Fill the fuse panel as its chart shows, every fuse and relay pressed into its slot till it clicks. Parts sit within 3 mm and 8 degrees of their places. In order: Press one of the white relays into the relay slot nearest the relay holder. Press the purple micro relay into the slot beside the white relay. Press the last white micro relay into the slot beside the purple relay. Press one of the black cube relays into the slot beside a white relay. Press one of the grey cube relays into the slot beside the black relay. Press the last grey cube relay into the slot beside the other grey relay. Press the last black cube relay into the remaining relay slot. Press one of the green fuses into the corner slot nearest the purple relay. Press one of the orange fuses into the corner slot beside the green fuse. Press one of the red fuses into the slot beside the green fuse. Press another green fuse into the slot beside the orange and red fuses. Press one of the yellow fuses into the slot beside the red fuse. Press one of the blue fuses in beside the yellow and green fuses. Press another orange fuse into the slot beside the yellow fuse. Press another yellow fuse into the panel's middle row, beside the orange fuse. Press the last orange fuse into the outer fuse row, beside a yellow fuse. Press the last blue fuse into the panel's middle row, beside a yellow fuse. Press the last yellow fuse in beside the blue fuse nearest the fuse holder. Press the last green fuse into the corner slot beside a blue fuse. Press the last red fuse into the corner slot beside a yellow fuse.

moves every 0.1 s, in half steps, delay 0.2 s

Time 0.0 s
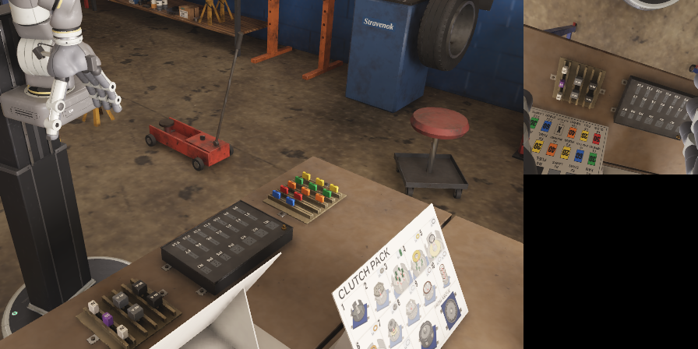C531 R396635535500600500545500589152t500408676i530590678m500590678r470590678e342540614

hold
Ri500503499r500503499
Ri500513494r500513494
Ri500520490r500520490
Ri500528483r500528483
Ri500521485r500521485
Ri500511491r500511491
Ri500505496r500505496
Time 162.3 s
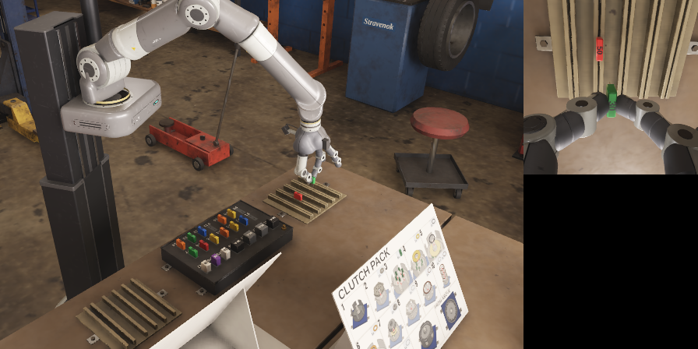C531 R537717603508599508567489574002t500487675i530600674m500512677r470602673e459579586

R415500446
R417500448r500495502
R417502446
R417502446
R421508449
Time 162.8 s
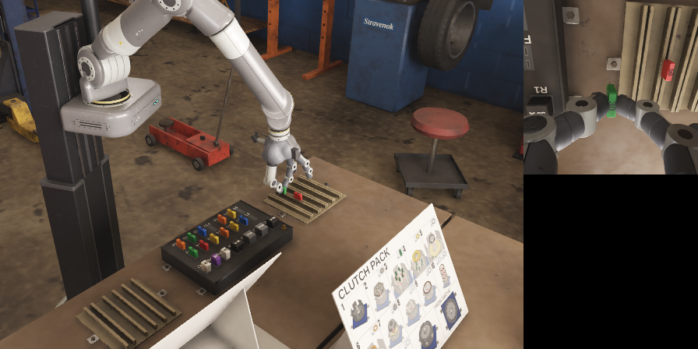C531 R514717588508599508567489574002t500487675i530595676m500512677r470596676e446570578

R436524460
R455540472
R479540486
R493530495
R500514500
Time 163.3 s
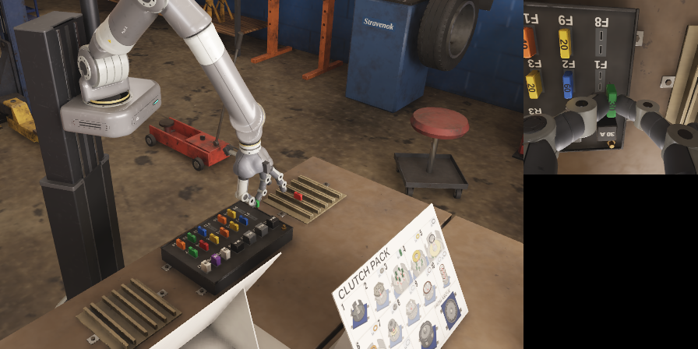C531 R496723577508599508567489574002t500487675i530595676m500512677r470595676e441570571

hold
hold
hold
R500504498
R500508496
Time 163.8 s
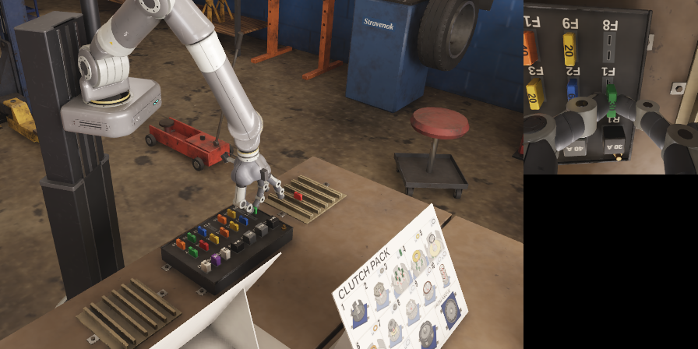C531 R496726577508599508567489574002t500487675i530595676m500512677r470595676e442571571

R500510498
R500512500
hold
hold
R500502500
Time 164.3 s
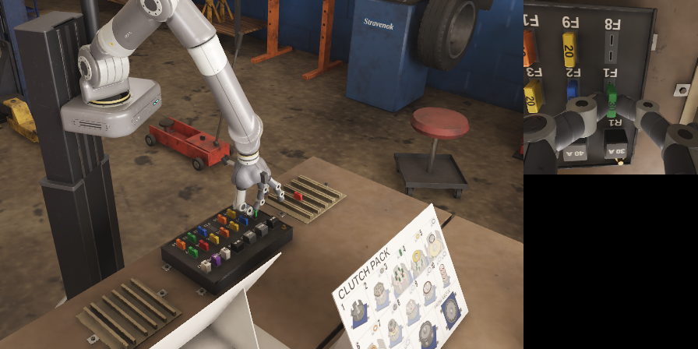C531 R496728577508599508567489574002t500487675i530595676m500512677r470595676e443573571

hold
R500504500
R500512500
R500520500
R500522500
R500524500
hold
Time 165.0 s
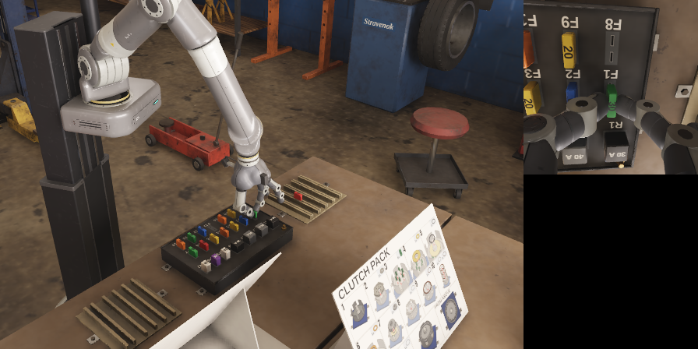C531 R496730577508599508567489574002t500488675i530595676m500513677r470595676e444574570

R500514500
hold
hold
R500506500t500513494m500479490
R500500500t500499500m500499500
R500498500t500499500m500501500
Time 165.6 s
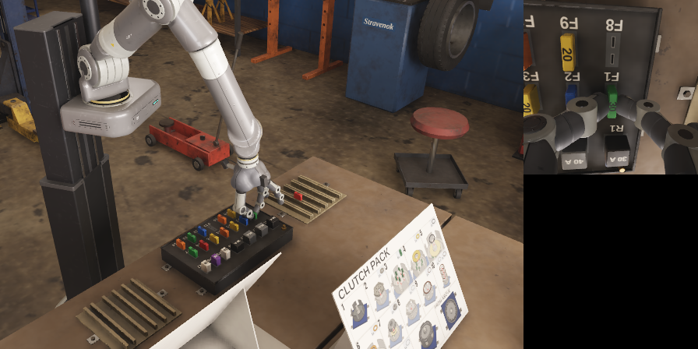C531 R496731577508599508567489574002t500487674i530595676m500513677r470595676e445575570

Rt500498500m500502500
R502498500
R502492500
R500472500
R503452506t500500499
R524448524t500499500i500505497r500505497
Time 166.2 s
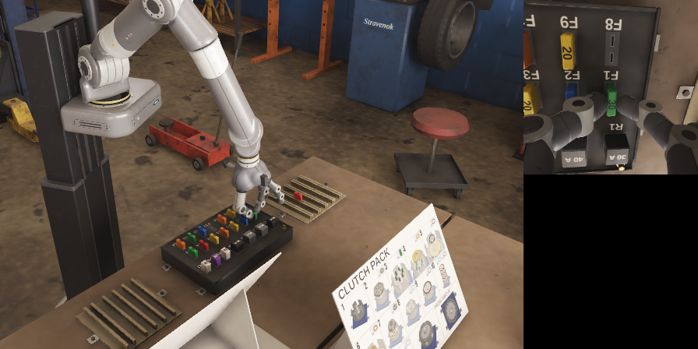C531 R496729577508599508567489574008t500484675i530595676m500516677r470595676e443573571

R550456545t500498500i500516491m500501500r500516491
R568476562t500497501i500520488m500501501r500517491
R573494569t500497501i500519488r500521487
R573502569i500515490m500501501r500515489
R573500569r500510492
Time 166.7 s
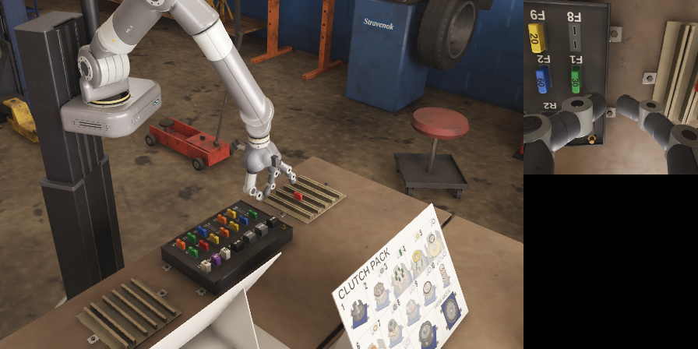C531 R508719587508599508567489574010t500483675i530611667m500516678r470610668e447570579

R573502569i500505495r500505495
R573508567i500502498r500503497
R560524557i500502498
R546538544502502500500
R526540524
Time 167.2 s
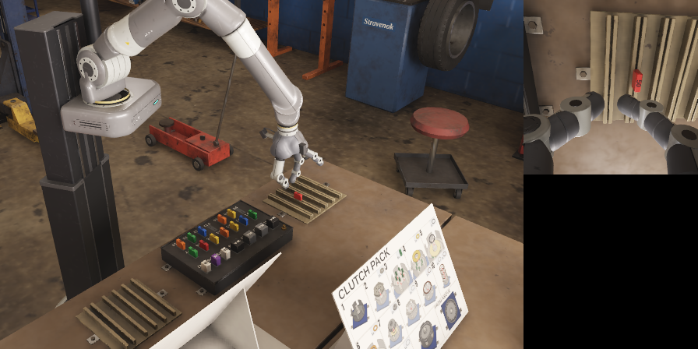C531 R528720607507599508567490574012t500481675i530623658m500517678r470624657e461578590

R509532507500500498500
R502516500
hold
R500500498
R498500500
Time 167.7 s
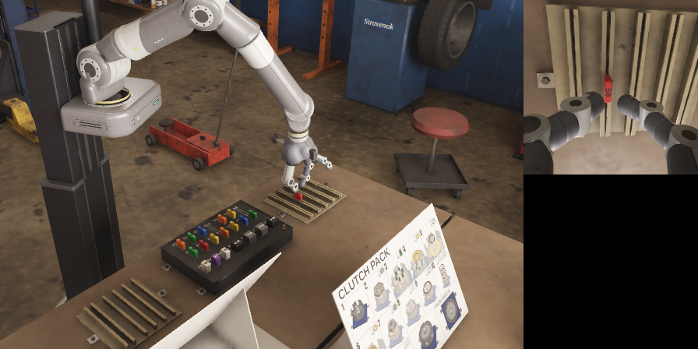C531 R533728611507599508567489573012t500481675i530624657m500517678r470624657e466584592

R498502500
R500512500
R500524500
R500530500
R500528500t500503501m500495500
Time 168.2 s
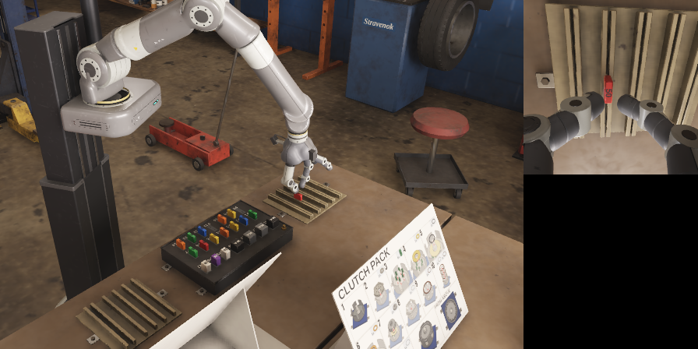C531 R533730611507599508567489573012t500481675i530624657m500517678r470624657e467586592

R500520500t500504501
R500512500t500505500m500494500
Rt500503500m500498500
Rt500510496i500497503m500484493r500498502
Rt500519491i500494505m500469483r500495504
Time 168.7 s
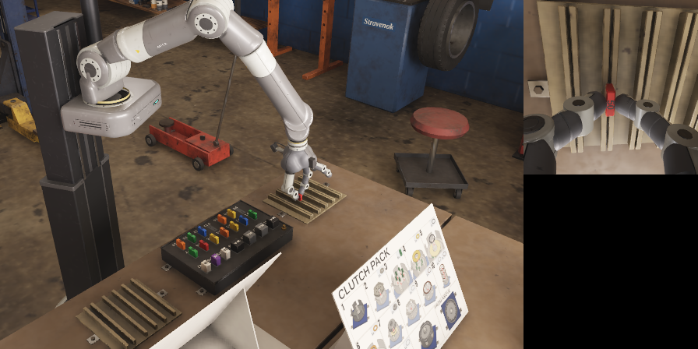C531 R533736611507599508567489573006t500484676i530624657m500513679r470624657e469589592

R500496500t500527485i500493506m500459474r500492506
R500480500i500492506r500492506
R498460500t500526486i500492506m500460475r500492506
R492434497i500492506r500492505
R481420490i500492505r500492505
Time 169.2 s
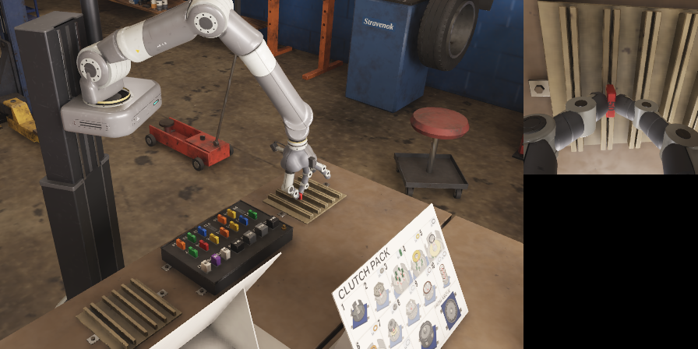C531 R533733611507599508567489573002t500486675i530616664m500512678r470616663e467586592

R453434474i500492505r500492505
R428460459i500492505r500494504
R415482452i500492505r500494504
R413496450i500492504r500494504
R411502450i500495502r500493504
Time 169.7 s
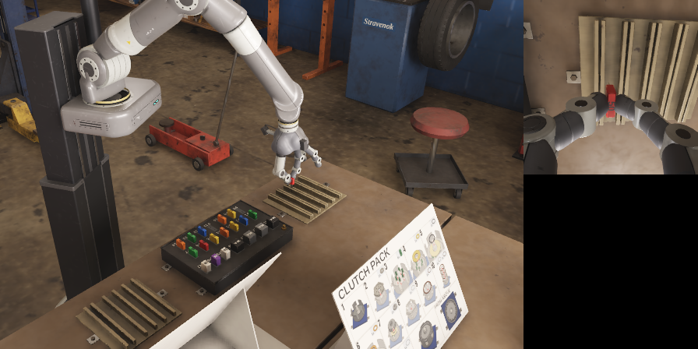C531 R521717604508599508567489573002t500487675i530604672m500512678r470605671e453570587

R411502448i500497501r500493504
R411502448498498500500i500497501r500494503
R413506452
R430522462
R451540472
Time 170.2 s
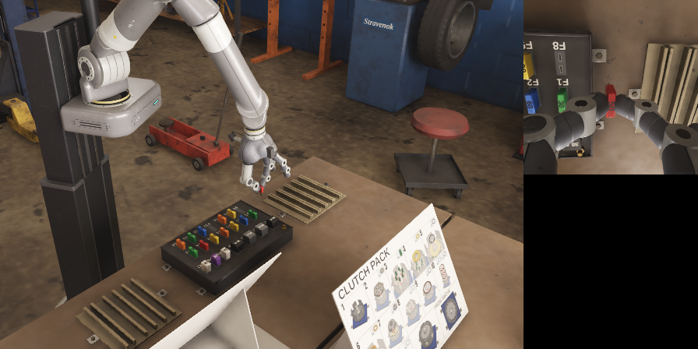C531 R496717590509599507566489574002t500487675i530596676m500512678r470596676e439563580

R477542486
R492530497
R498514500
R500504500
hold
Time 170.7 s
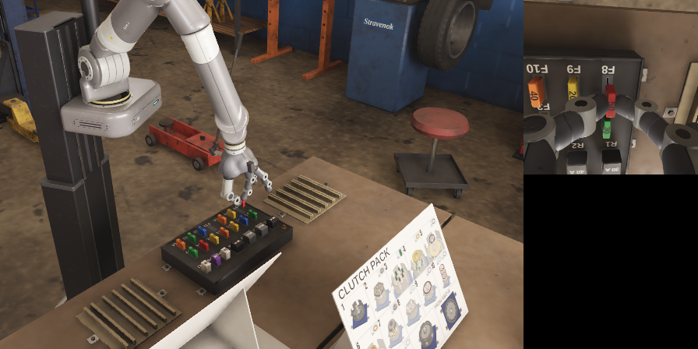C531 R487726585508599508567489574002t500487675i530595676m500512678r470595676e442567577

hold
R500504500
R500508500
R500512500
R500512500
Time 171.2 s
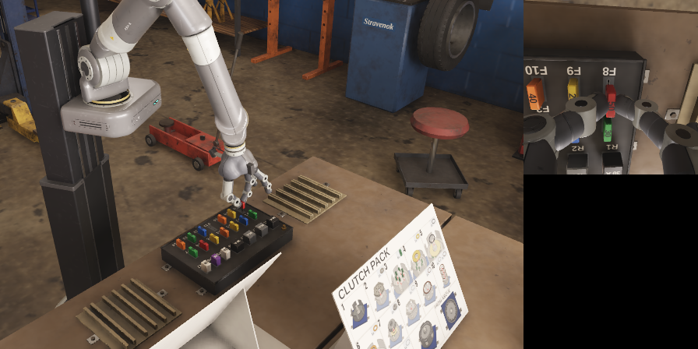C531 R487727585508599507567489574002t500487675i530595676m500512678r470595676e443567577

hold
hold
hold
R500512500
R500520500
R500524500
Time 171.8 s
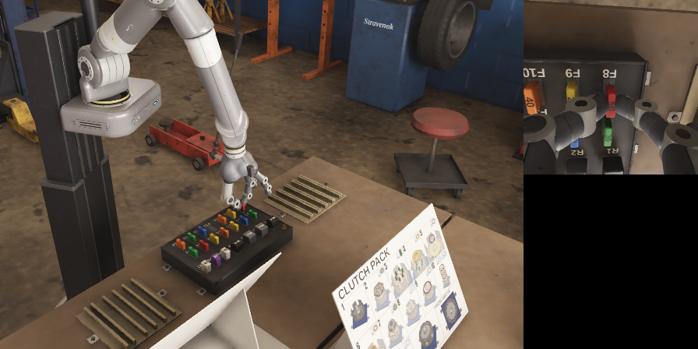C531 R487728585508599507567489574002t500487675i530595676m500512678r470595676e444569577

R500526500
hold
hold
R500508500t500519491m500468483
R500500500t500507498m500488496
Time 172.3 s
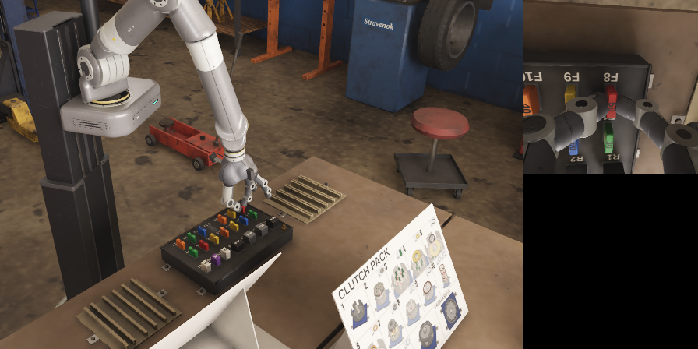C531 R487731585508599507567489574001t500487674i530595676m500512677r470595676e446570577

R500498500t500499500m500501500
Rt500498500m500502500
R502498500t500498499m500502499
R502492500
R500470500t500499499
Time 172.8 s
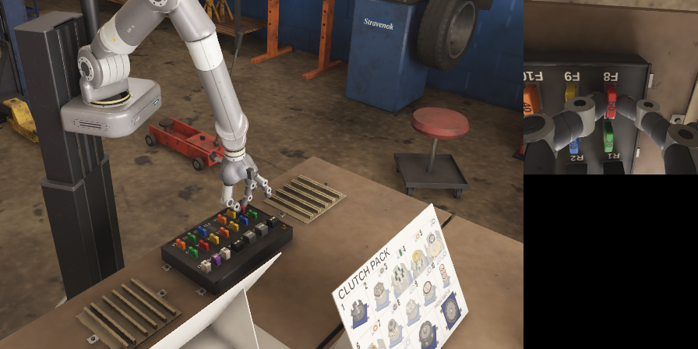C531 R487730585508599507567489574007t500485675i530595676m500515678r470595676e445570577

R498442500t500496499i500504498m500504500r500504498
R498416498t500486501i500515492m500513501r500516491
R497400492t500483502i500520488m500517501r500520489
R493394485t500486501i500519488r500520488
R488396479i500515489r500515489
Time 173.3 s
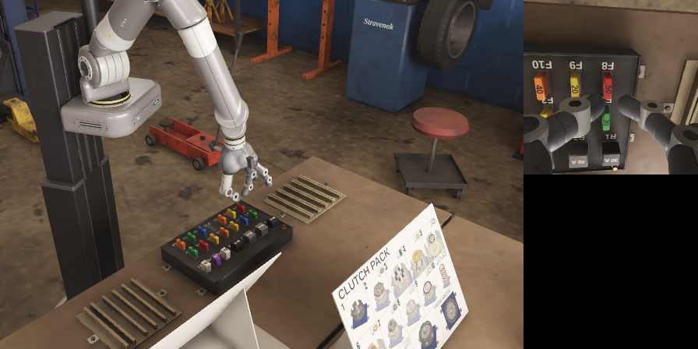C531 R487715585508599507567489574023t500477675i530604671m500523678r470604672e431558579

R483400469t500496500
R480402462t500498500i500506495r500505496
R478404454r500505496
R477406450
R477414452i500501499r500502498
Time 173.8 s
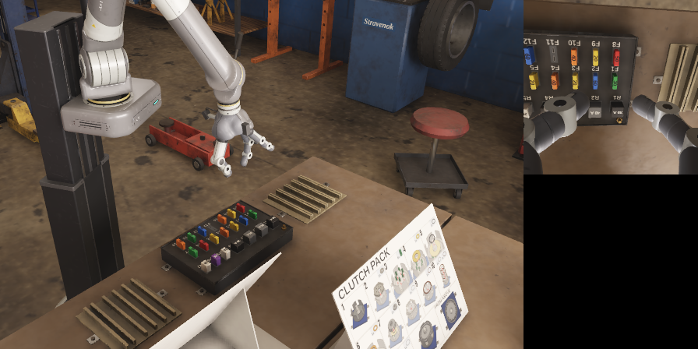C531 R483687577509599507566489574044t500466676i530623658m500533678r470622660e409545588

R480420456r500502498
R483438465
R488458475r500503497
R495480486
hold
